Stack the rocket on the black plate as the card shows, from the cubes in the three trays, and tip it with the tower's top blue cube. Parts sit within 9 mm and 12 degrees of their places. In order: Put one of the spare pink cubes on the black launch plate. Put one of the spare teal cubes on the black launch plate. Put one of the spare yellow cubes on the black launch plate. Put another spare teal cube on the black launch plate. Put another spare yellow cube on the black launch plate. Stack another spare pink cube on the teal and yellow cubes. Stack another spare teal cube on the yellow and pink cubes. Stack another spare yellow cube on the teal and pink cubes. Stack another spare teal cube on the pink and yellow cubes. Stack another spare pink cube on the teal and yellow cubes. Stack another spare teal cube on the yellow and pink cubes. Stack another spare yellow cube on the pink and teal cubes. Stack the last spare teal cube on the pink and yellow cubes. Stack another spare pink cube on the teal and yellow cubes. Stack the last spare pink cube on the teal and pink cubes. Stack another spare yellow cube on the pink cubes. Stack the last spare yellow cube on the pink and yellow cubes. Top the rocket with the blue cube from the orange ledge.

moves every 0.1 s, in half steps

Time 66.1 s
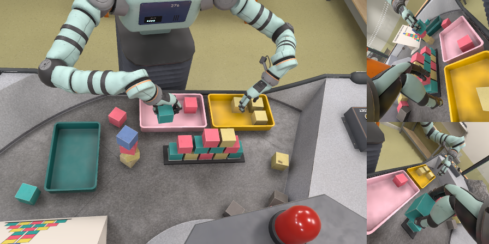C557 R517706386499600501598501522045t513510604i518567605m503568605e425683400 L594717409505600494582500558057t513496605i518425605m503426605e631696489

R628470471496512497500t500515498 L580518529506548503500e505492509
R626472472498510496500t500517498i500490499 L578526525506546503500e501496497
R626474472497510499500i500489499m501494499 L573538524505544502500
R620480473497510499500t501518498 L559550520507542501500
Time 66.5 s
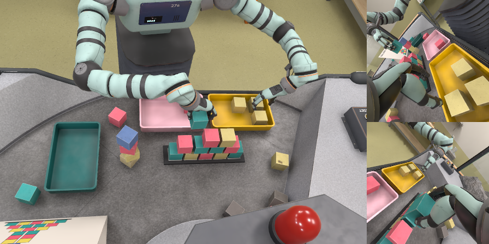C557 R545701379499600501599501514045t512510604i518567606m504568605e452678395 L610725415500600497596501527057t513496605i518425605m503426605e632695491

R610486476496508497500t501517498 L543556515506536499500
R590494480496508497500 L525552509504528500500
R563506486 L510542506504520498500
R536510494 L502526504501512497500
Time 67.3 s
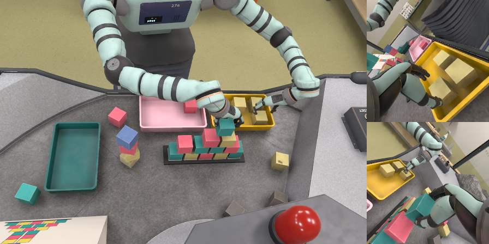C557 R563701375500600500600500509045t512510605i517567606m504568605e475673399 L616736416500600499600500506057t513496605i518425605m503426605e629698487

L498498501
hold
hold
R496496500 L496496500
hold
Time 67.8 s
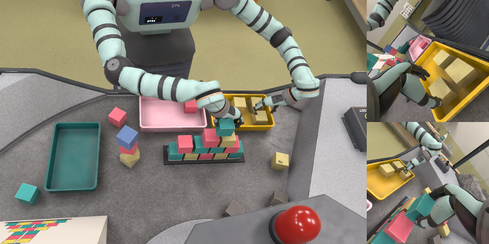C557 R563701375500600500600500509045t512510605i517567606m504568605e475673399 L616737416500600500600500506057t513496605i518425605m503426605e629699486

hold
L496496502
hold
R497500504t502515498m499495499 L498500501
R497514506503500501500 L499514503502498499500
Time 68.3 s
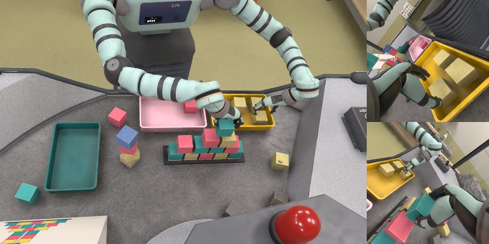C557 R563702375500600500600500509045t513510605i517567606m503568605e475674399 L615737416500600500600500507057t513496605i518425605m503426605e629699486

R497530506504500500500 L497528504
R498532505504500500500t501517498i500490498 L496536502500498500500
R497526504 L498534501t500498500i500502500m500502500
R497514504 L498522501t500496500
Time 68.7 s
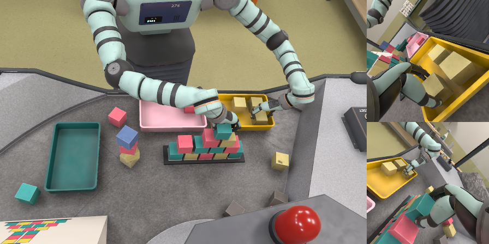C557 R563709375500600503600500509045t513510605i517567605m503568605e475678400 L615745416500600500600500508057t513495605i518426605m503426605e627703486

R497504504t501513498i500492499 L496510502t501486500i500508500m500505500
R496500502t500504500i500497500m500498500 Lt500497500i500504500
Rt500499500i500501500m500501500 Lt500497500i500504500m500505500
Rt500499500m500502500 Lt500492499i500506500m500503500
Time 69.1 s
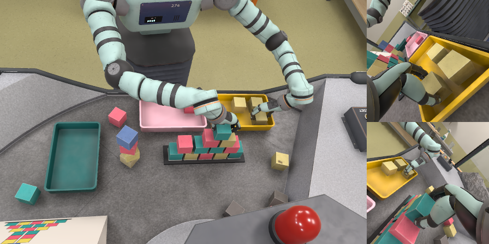C557 R563710375500600503600500509047t513509605i517568605m503568605e475678400 L615747416500600500600500508047t513490605i518430606m503430605e627704486

Rt500499500i500502500m500502500 Lt502474495i500516498m501507499
Rt500498500i500502500m500503500 Lt504460486i499525494m501512497
Rt500495500i500506500m500505500
Rt500494500i500507500m500507500 Lt503465488m500513497
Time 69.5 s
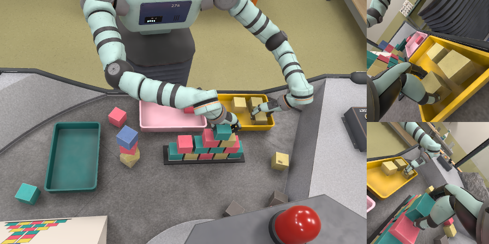C557 R563710375500600503600500509055t513505605i518573605m503573605e475678400 L615747416500600500600500508043t513487604i517431605m504431605e627704486

Lt502471492i500521496m500511498
Lt501478495i500516497m500509498
R496494502m501501500 L498494501t500484497i500512498m500507499
R496478502 L498484501t500488498i500509499m500505499
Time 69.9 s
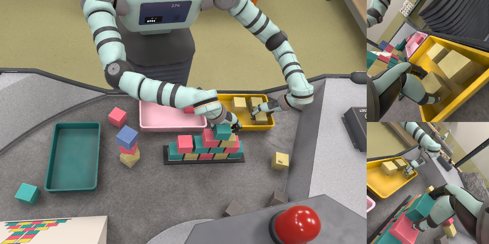C557 R563709375500600503600500509063t513502605i518577605m503577605e475678400 L615746416500600500600500508044t513488604i517431605m503431605e627704486

R496458500500502500500t500497500i500503500m500503500 L496468502t500491499i500506500m500504500
R485436494500508500500m500503500 L489450506t500493500i500505500m500503500
R467424482499516498500 L477436508t500490499i500506500e513478502
R432440455499526498500 L458428514t501484498i500509499m500505499e513478507
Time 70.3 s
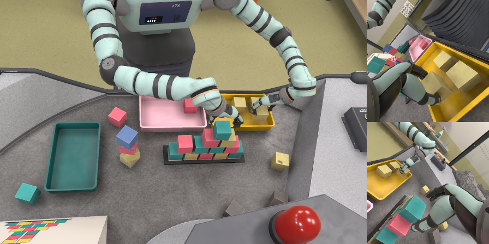C557 R560698373500600502600500503068t513499605i518579605m503580605e472672398 L613737417501600500600499508046t513489605i517431605m503431605e629699488

R401468432500532500500 L435428520t501477495i500514498m500507498
R388494420500536500500 L420438524t501475495i500515498m501508498
R387514419500540500500 L413450528t501476495
R389528422499542503500 L409460530t501478496i500514498
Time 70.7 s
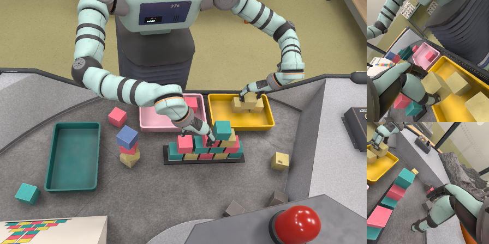C557 R537696356501600502597499476068t513499605i518579605m503580605e453672394 L597724422502600500600498508044t512488605i518431605m504431605e632695491

R389534424499544503500 L406466529502496504500t502480496i500513498m500507499
R386536426498544501500 L404470525500484504500t502481497i499512499e494512494
R383538432498546501500 L402472522499472503500t502482497i499511499m500506499e492516490
R379538439500548500500 L401470511501460502500t502483497i499510499e492510477
